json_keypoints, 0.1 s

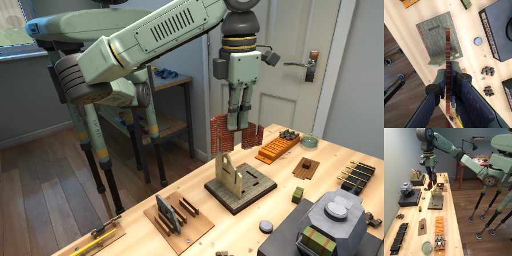R 722 -34 234, -1 0 -100, 85 -53 -1, 6. Camera 961 -397 444, -64 61 -46, 71 70 -7
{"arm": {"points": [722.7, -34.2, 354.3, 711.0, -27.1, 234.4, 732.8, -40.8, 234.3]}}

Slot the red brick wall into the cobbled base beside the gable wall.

{"arm": {"points": [737.8, -10.0, 340.3, 725.7, -6.2, 220.3, 750.5, -13.8, 220.4]}}
